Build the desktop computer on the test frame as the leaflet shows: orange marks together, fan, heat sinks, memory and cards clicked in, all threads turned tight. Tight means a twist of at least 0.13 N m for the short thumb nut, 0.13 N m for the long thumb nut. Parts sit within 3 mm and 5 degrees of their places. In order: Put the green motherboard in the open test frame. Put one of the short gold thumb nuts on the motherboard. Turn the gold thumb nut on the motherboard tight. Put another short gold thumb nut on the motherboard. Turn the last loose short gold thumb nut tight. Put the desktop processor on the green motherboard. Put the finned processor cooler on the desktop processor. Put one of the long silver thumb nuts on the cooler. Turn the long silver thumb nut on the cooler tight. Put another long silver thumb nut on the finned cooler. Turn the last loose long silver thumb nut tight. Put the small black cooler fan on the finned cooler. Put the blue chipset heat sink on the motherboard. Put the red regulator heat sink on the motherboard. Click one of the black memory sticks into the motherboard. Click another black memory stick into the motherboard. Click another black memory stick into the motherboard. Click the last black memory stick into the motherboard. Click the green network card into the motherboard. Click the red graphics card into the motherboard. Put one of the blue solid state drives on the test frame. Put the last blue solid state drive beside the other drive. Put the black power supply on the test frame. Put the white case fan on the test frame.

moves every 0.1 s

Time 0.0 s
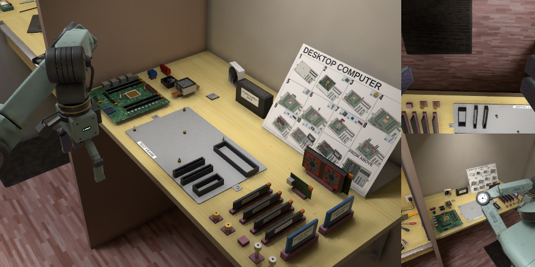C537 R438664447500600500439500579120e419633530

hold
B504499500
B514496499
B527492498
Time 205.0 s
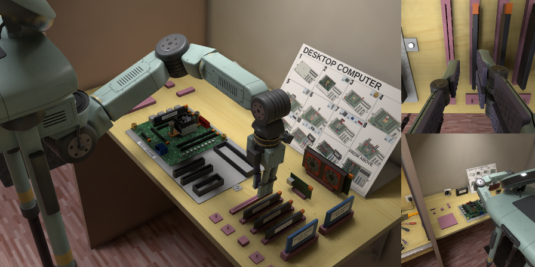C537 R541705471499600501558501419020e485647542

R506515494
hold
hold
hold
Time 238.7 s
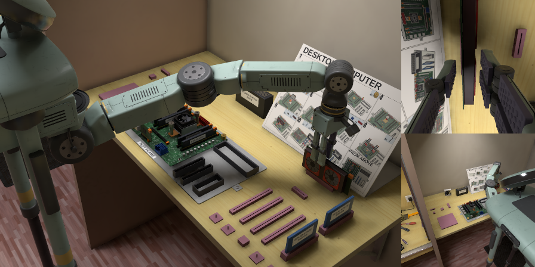C537 R587704501500600500419500442029e500656519

R500520500
R500516500500500500479
R500511500
hold
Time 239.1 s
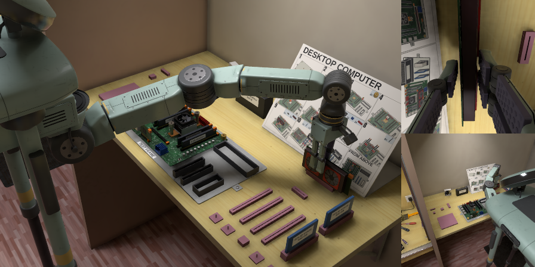C537 R587709502500600500419500442025e500659521

R500501500
hold
hold
R500500500
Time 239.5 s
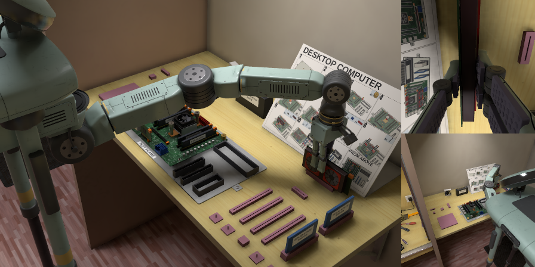C537 R587710502500600500419500442016e500659521

hold
hold
R496489500
R489478501e492484510
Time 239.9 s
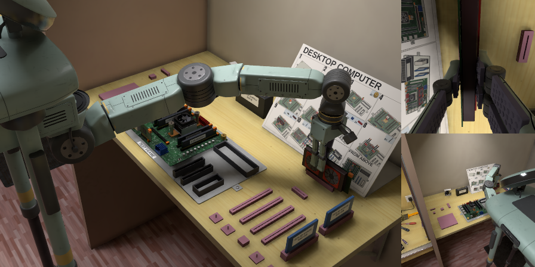C537 R586707502500600500419500442015e499659522

R472474502e480477530
R455477504
R445483508
R441487509
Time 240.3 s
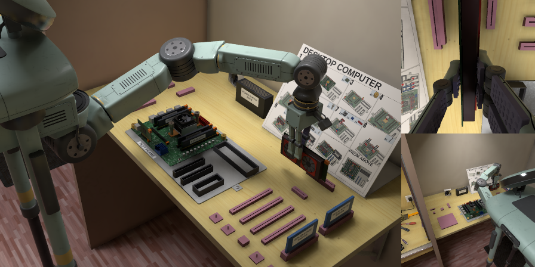C537 R567699504501600501419501442015e487649539

R439489510
R439489512e458496542
R441488514e459503538
R442489516
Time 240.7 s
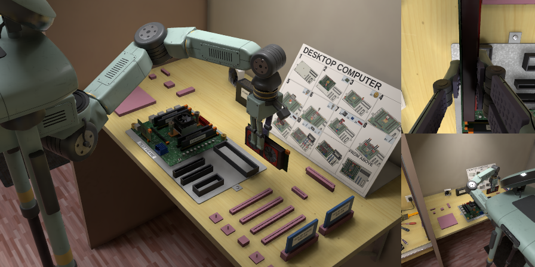C537 R541694510501600501419501442015e469645558

R441489518
R442488520
R443489522
R444489524
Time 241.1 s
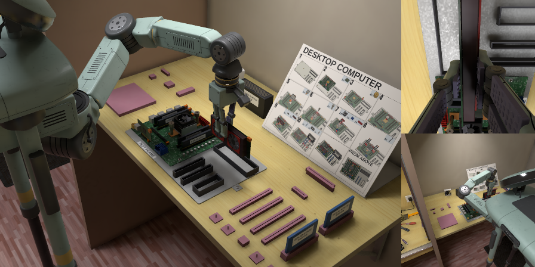C537 R520690517501600501419501442015e447643570

R443490526
R445492527
R445495530e436506510
R447497532e436508505
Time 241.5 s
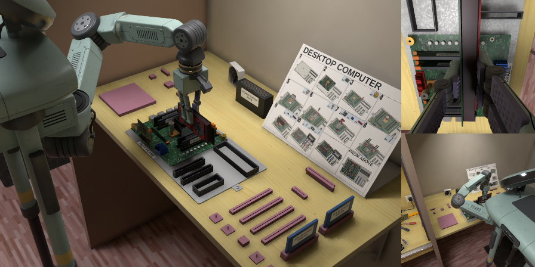C537 R492687531501600500419501442015e420646576

R448501533e437517503
R451507533e437519498
R455519532e435510489
R461529530e440509485
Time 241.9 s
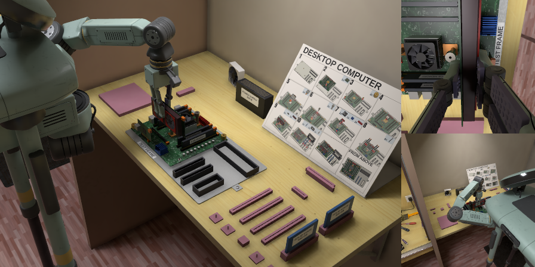C537 R472693545500600500419500442015e392652575

R475532520e462515491
R488531509e482518498
R497519502e495510501
R500505500e499501500
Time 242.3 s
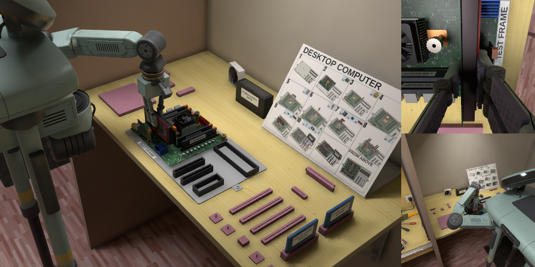C537 R467704549500600500419500442015e382658573

R500499500
hold
hold
R500501500
R500503501499499501500
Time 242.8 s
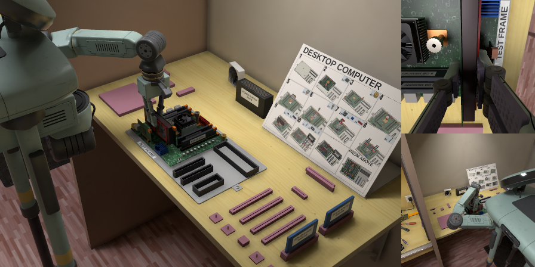C537 R467704549500600500419500442015e382657573

R500504501
R500504500
R500503499
R500503500
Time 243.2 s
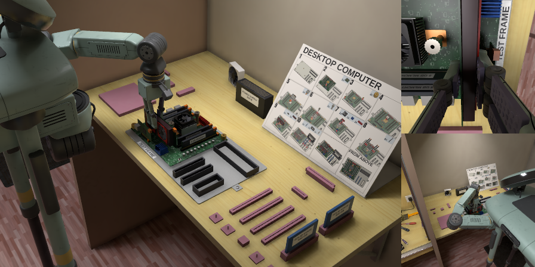C537 R467706549499600499419499441015e382658573

R500504500
R500505500
R500506500
R500509500
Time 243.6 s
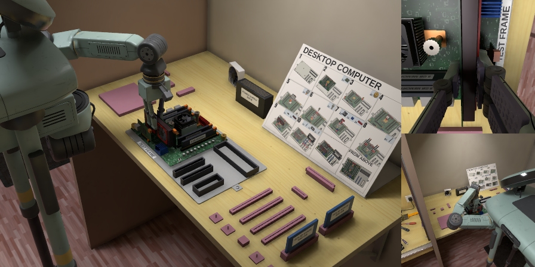C537 R467706549499600500419499441015e382658573

R500511500
R500513500
hold
R500514500
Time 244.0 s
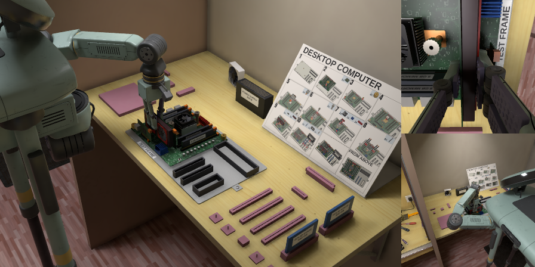C537 R467707549499600500419499441015e382658573

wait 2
R500515500
R500516500
R500517500
R500518500
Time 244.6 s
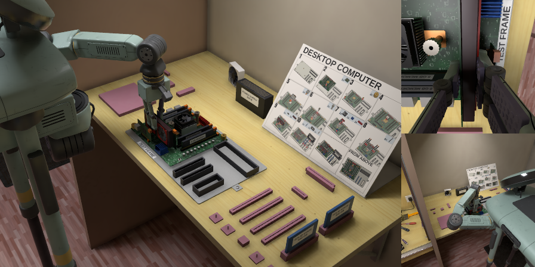C537 R467707549499600500419500441015e382659573

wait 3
R500514500
R500510500
R500506500
R500502500499500500510
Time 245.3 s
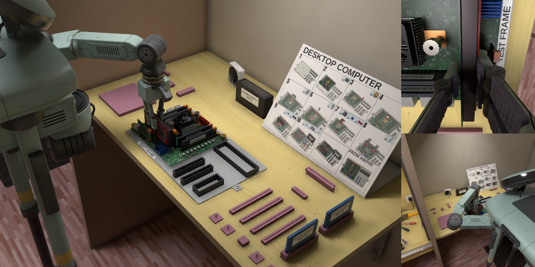C537 R467707549499600500419500441015e382659573

R500502500499500500509
R500501500
hold
R500498500
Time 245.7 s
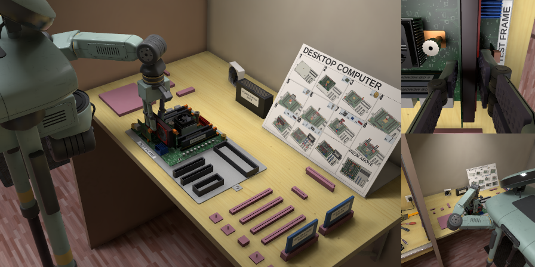C537 R467707549499600500419499441024e382659573

R500490500
R500481500
R501475499
R505474494500498501496
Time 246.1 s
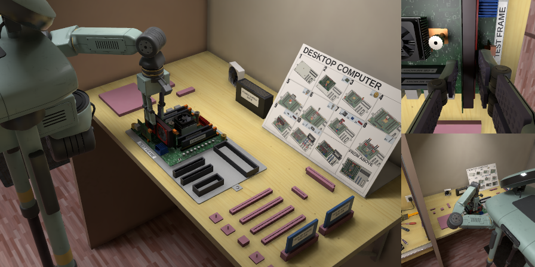C537 R467700549500600499419499441024e382656573

R518478480500492501500
R531485465500485500500
R540492455500481500500e555473505
R542498451500480500500e567488509
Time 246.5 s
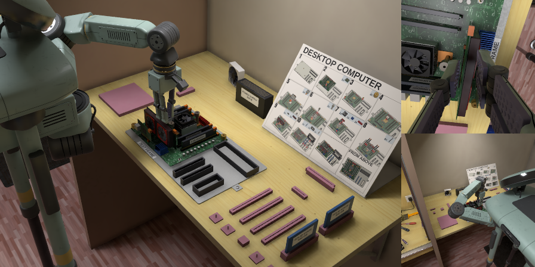C537 R479692536499600500432499427020e398644573

R544500449500480499500e575496507
R544500449500479499500e577499501
R544500449500479499500e578502494
R544500449500479499500e578506488
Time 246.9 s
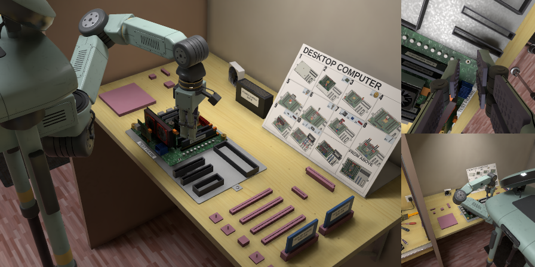C537 R495692516499600500454499411020e431642573

R544500450500479499500e572505481
R544501450499479499500e567503474
R543501450499480499500e561502469
R544500450500480499500e559504464
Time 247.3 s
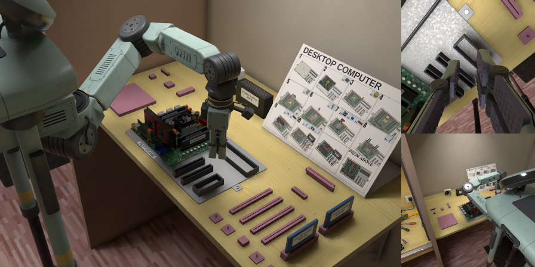C537 R516692492499600500486500401020e461643562

R545500449500479499500e554500458
R544501450500479499500e547498455
R544500450500479499500e547507452
R544500450500479499500e542509450
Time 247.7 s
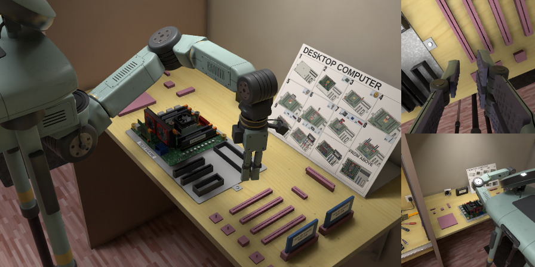C537 R534691470499600500517500402020e483644542

R545501450500479499500
R545502450500479498500
R544504451500480498500
R541508454500481498500
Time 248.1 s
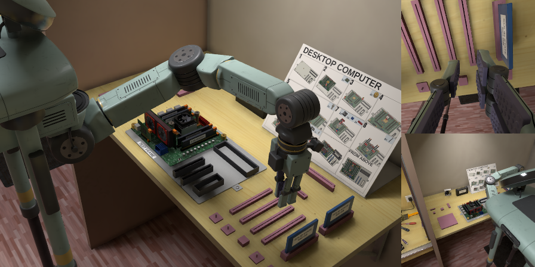C537 R551692451499600500543501410020e497645516

R530516467500486499500
R517521482500492499500
R508516495
R503506500
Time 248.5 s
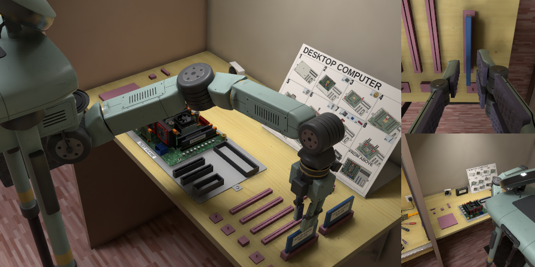C537 R562698438499600500559501419020e501649503

hold
hold
R502511502
R504520502
